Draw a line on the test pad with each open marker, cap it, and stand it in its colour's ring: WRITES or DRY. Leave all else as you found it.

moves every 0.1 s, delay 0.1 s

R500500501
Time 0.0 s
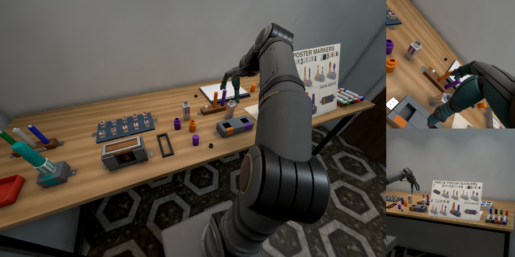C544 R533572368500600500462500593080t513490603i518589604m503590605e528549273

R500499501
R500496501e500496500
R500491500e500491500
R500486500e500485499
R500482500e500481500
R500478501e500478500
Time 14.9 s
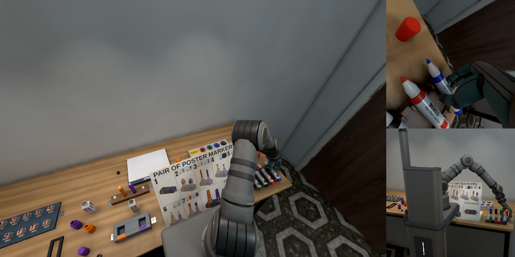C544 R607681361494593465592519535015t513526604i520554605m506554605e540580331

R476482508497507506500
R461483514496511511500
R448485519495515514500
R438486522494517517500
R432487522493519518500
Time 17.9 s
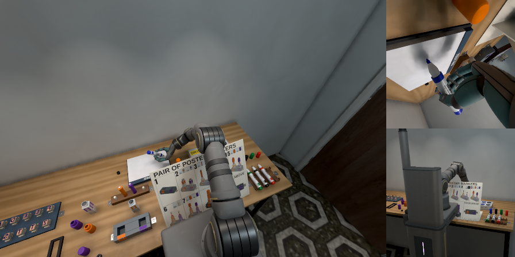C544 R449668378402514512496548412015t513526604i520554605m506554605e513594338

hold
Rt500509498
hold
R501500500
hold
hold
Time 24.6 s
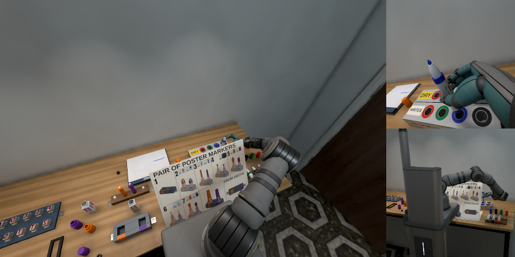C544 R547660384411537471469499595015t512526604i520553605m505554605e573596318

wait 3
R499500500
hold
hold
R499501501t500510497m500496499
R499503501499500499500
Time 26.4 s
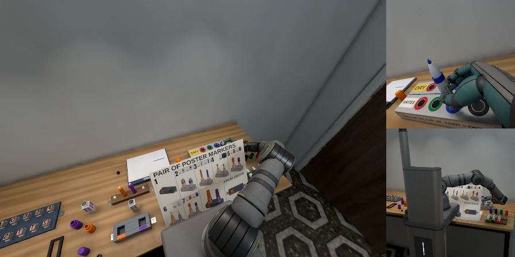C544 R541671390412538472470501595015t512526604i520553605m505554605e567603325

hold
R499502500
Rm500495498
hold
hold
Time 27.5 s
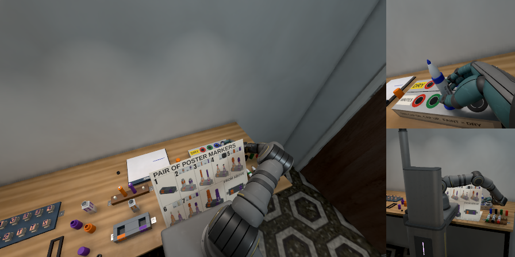C544 R541673390412538472470501595019t512524605i520555605m505555605e567606326

Rt500493500i500506500m500506500
Rt501494500
hold
hold
hold
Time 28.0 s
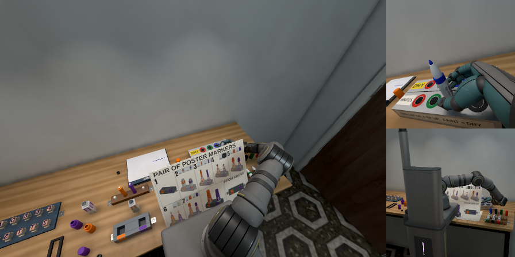C544 R541673390412538472470501595031t513517605i520561605m505562605e567606326

hold
R501499501
R503498501
R507495502
R512493502501499499500
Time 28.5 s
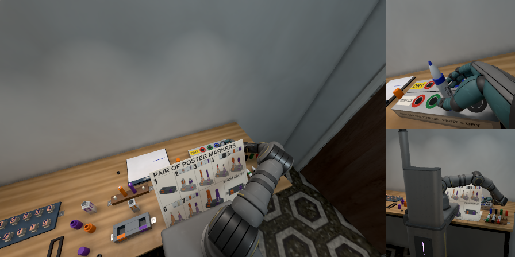C544 R542672391412538472470501595031t513517605i520561605m505562605e567606326

R519491500503498497500
R526492497505495493500
R531493493509492489500
R532495489512489484500
R529496487515487481500
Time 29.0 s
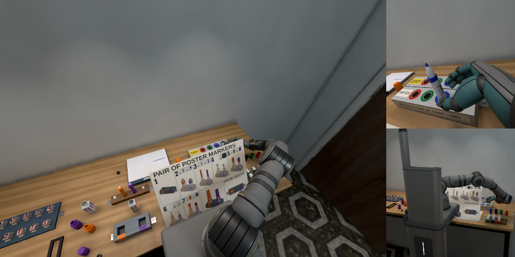C544 R559668383420551468461496592032t513517605i520561605m505562605e574605319

R523497486517486479500
R517497487518485479500
R512497488518485479500
R509496489518485478500
R507496489518486478500
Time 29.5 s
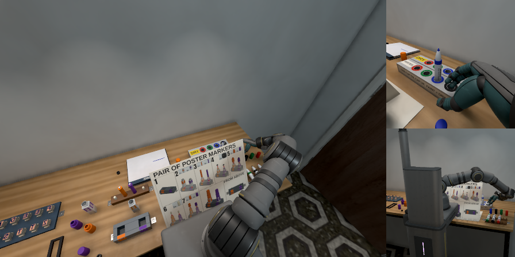C544 R568668378448581472439488578032t513517605i520561605m505562605e574594317

R506497489518486478500
R506497490517486478500
R506498490516485477500
R505500491515486478500
R505503492514488480500
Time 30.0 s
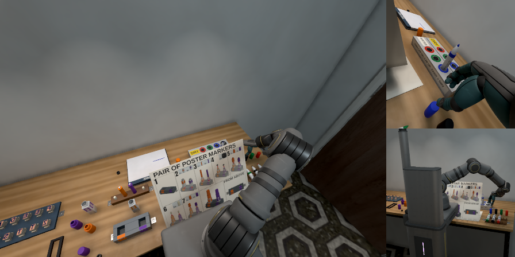C544 R571668374480597487422492562032t513517605i520561605m505562605e571581313

R504505493511491484500
R503506496508493489500
R501507498504496494500
R500506499
R500504500
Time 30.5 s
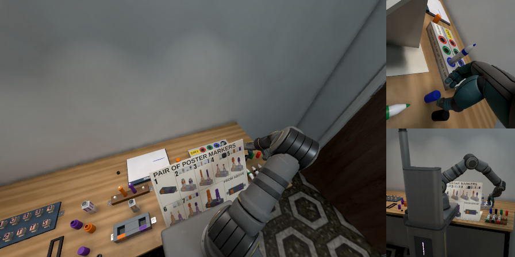C544 R574671372500600500414500551032t513517605i520561605m505562605e569574309

R500501500500500500500
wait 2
R499503500
R499507500
R499512500
R499516501
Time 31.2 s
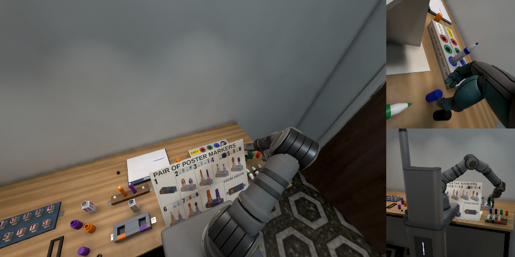C544 R574673372500600500414500551032t513517605i520561605m505562605e569576309

R499518501501500499500
R499518501
R500514500
R500510500
hold
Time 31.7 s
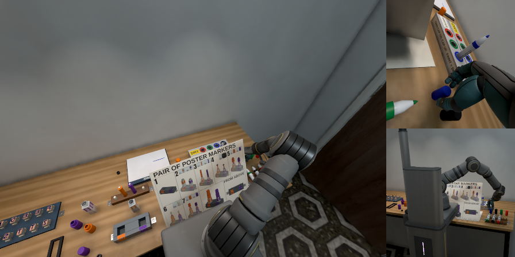C544 R574680372500600500414500551032t513517605i520561605m505562605e571580311

R499502500
hold
hold
Rt500507500i500496500m500495500
hold
Ri500496500m500495500
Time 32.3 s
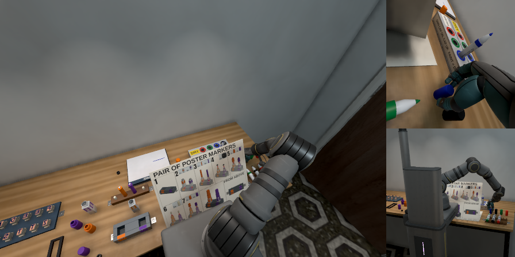C544 R573681372500600500414500551027t513520605i520559605m505560606e571580311

Rt500505500i500496501m500494500
Rt500505500i500496500m500494500
Rt500505500i500495500m500494500
Rt500500499i500494500m500499500
Rt500503499i500499500m500498499
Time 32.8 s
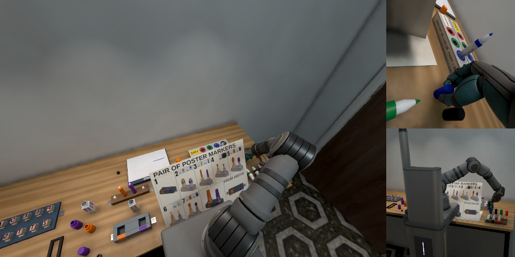C544 R573681372500600500414500551016t513525605i520554606m505553606e571580311

Rt500510497i499497499m500495498
Rt501518495i499495498m500492497
Rt501516495i499494498
hold
R500499501i499493498
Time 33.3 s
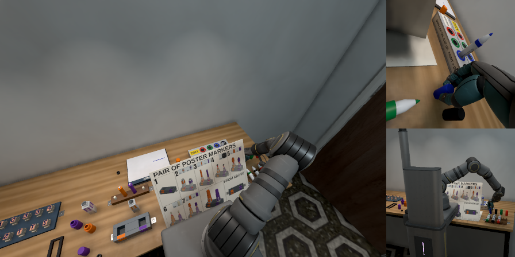C544 R573681372500600500414500551013t513527604i520553606m506553606e571580311

R500496501t501513496
R499491501
R498485501500499500500
R495478502500497500500
R490470505499493500500
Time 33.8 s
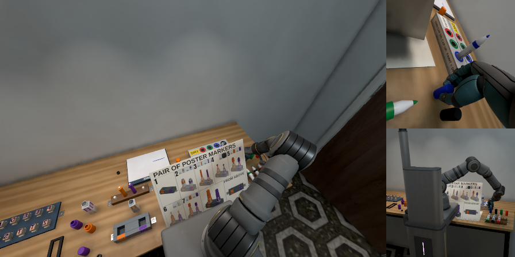C544 R573677372500600501414500551013t513527605i520553606m506553606e570577310

R482463509499488500500
R473456513499483500500
R466452516499480500500
R462450518500479500500
R461453518500480500500
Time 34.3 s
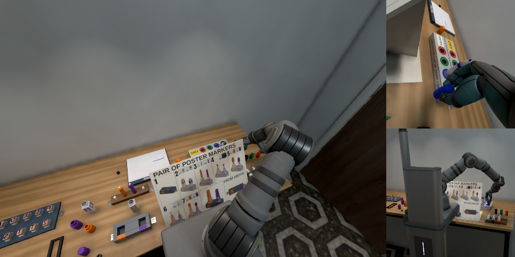C544 R563660377501600500405501531013t513527605i520553606m506553606e562571311

R461456518500481501500
R465464516500484501500
R471475513500487501500
R480487509500492501500
R489496505500495500500
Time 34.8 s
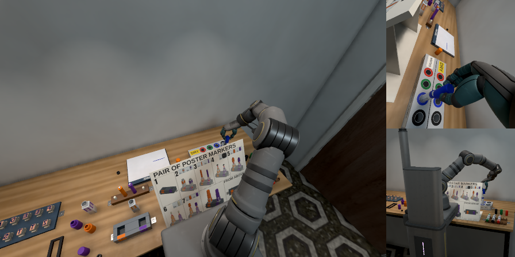C544 R544645389500600500400500509013t513527605i520553606m506553606e551571319

R495501503
hold
hold
hold
hold
hold
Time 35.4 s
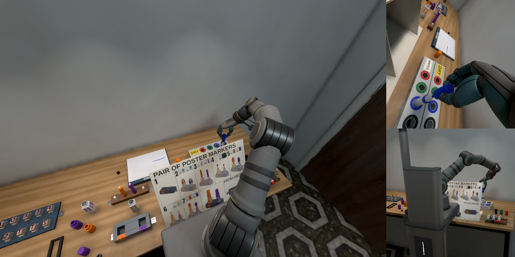C544 R541644390500600500400500505013t513527605i520553606m506553606e550572321

R501502500500500502500
R502505500
R502510500499500503500
R501514500
R501516500
R500517500500500501500
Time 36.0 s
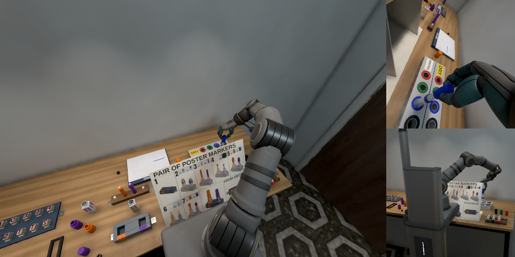C544 R541648390497600499400497505013t513527605i520553606m506553606e551574322

R500516500
R500515500
R500514500
R500512500
R499512500
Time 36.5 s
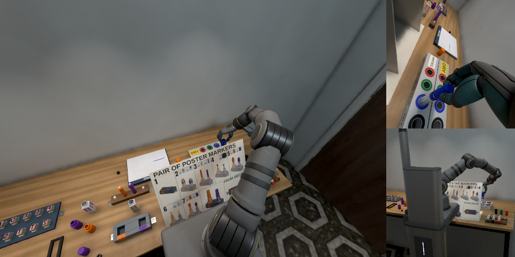C544 R542654390496600499400496504013t513527605i520553606m506553606e552577323

R500511501
R500512500t502515495i498492497m499491496
R500512500t503517494i498491497
R500508500t503519493m499490496
R501503500
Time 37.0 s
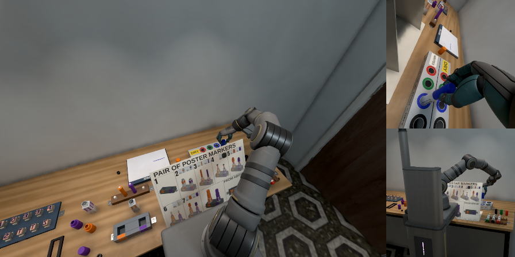C544 R546656385496600500400496503012t513527605i520552605m505552605e559577319

R501496500
R501491500
R500489500
R499489500t501514496i499493498m500494498
R499493500
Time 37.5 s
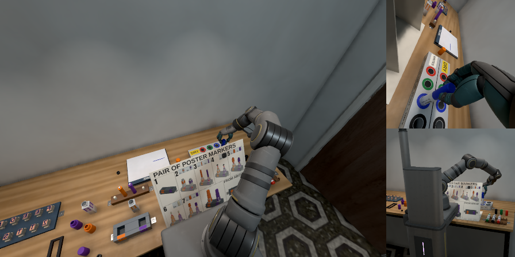C544 R542654390496600499400496504012t515527605i520553605m505551605e552576323

Rt500514496
hold
hold
R500502500
R500505500
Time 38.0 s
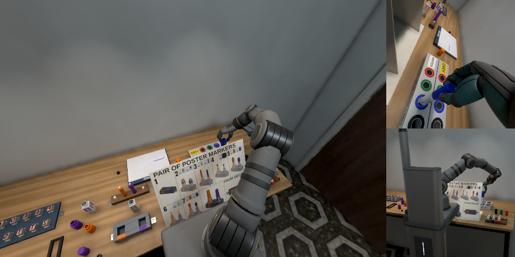C544 R541653390496600499400496504013t514527605i520553605m505552605e552576323

R500508500
R500508500
hold
hold
Rt499514496
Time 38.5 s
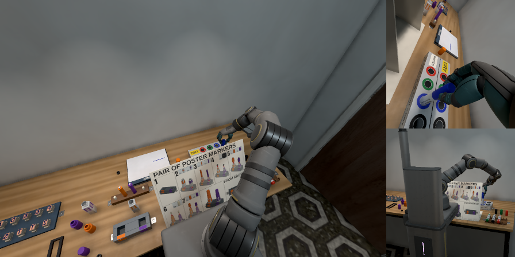C544 R542656390496600499400496505013t514527605i520553605m505552605e553577324

hold
hold
hold
hold
Rt500507498i499497499m500497499
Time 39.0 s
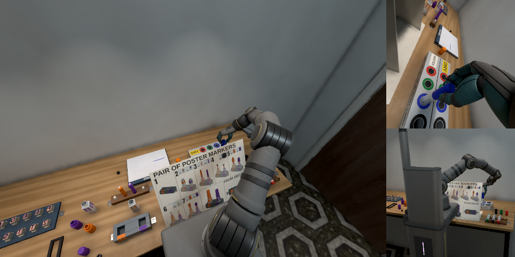C544 R542656390496600499400496504013t513527605i520553605m505552605e553577324

Rt501500500i500501500m500499500
Rt500499500m500501500
Rt500499500i500502500m500502500
Rt500498500i500502500m500503500
Rt500498500i500503500m500503500
Rt499494500i500506500m500506500
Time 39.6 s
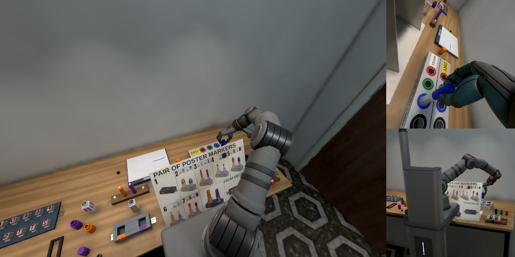C544 R542656390496600499400496504018t513524605i520555605m505554606e553577324

Ri500504500
R500500501t499497499i500502500m500503500
Rt500499499
hold
hold
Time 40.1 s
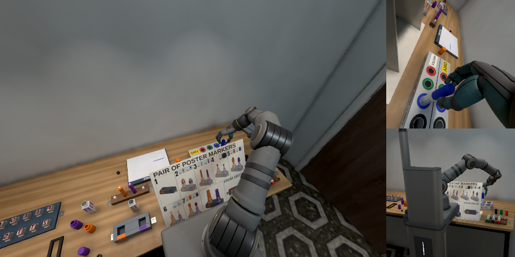C544 R542656390496600499400496504027t513519604i520559605m505560606e553577324

R500498500
R500496500
R500491499
R500485497
R503481492498498499500
R508479485495496498500
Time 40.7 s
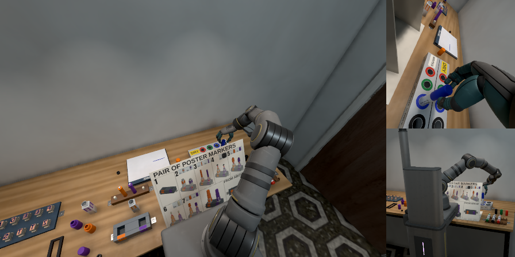C544 R542654390496600499400496504028t513519604i520559605m505560606e552576323

R516485476492492496500
R525494468489490495500
R534508464487488493500
R541521464486487492500
R545531465486486492500
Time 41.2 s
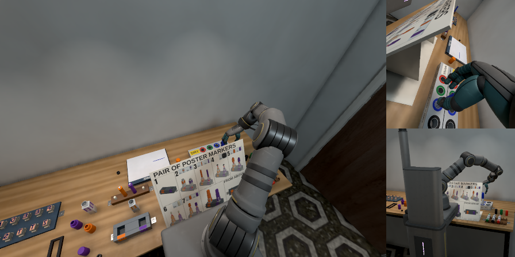C544 R552650377505599486400503491028t513519604i520559605m505560606e553574321

R545537464487487492500
R542537462488488492500
R539536460489489491500
R533532463490490492500
R526528469492492493500
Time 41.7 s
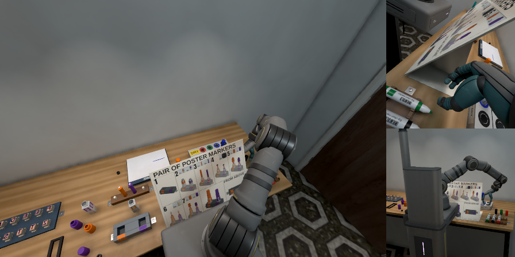C544 R571665360521593470405512471028t513519604i520559605m505560606e557581323

R517522478494495496500
R509516487497497497500
R504509494
hold
R500501500
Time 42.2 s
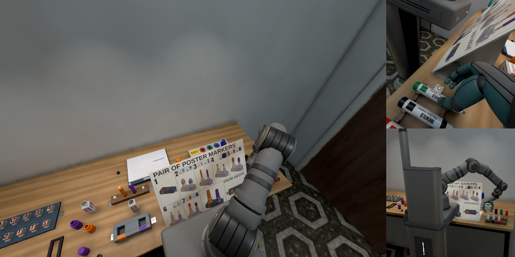C544 R583672347528590466408514463028t513519604i520559605m505560606e564582319

hold
hold
R500502500
R500505500
R501510499
R501514498
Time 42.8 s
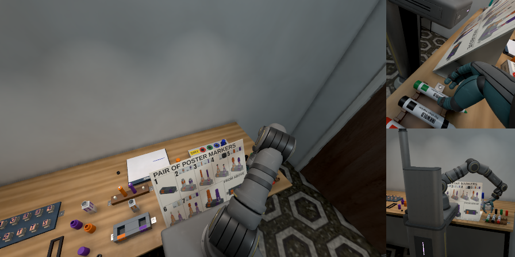C544 R583674347528590466408515463028t513519604i520559605m505560606e564583319

R501516497
R501516497
R502514498
R502513498
R502510499
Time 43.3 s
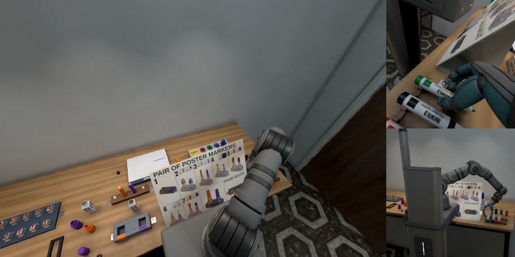C544 R584680346528590466408515463028t513519604i520559605m505560606e565586320

R500507499
R500503500
hold
R500500500
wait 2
Rt500505500i500494500m500494500
hold
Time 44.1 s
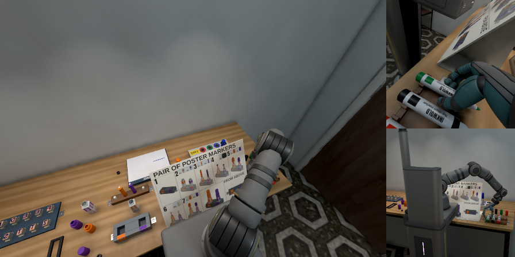C544 R584683345528590466408515463027t513519604i520559605m505559606e566588321

Ri500494500m500494500
Rt500504500i500494499m500494499
Rt500504500i500498500m500494500
Rt500499500m500499500
Rt500504499i499497499m500498499
